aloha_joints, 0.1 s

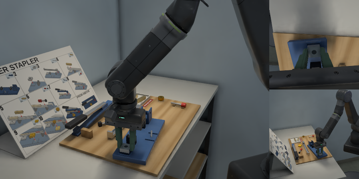R joints -63 42 96 0 42 -80, 323 380 894, 0 0 -100, 60 80 0, 29. Torso joints 489. Base. Camera -324 558 1349, 88 -28 -38, -31 -95 -1
[-1.105, 0.741, 1.672, 0.000, 0.727, -1.393, 0.26, 0.489, 0.000, 0.000, 0.000]

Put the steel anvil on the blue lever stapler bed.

[-1.105, 0.754, 1.675, 0.000, 0.711, -1.393, 0.17, 0.489, 0.000, 0.000, 0.000]
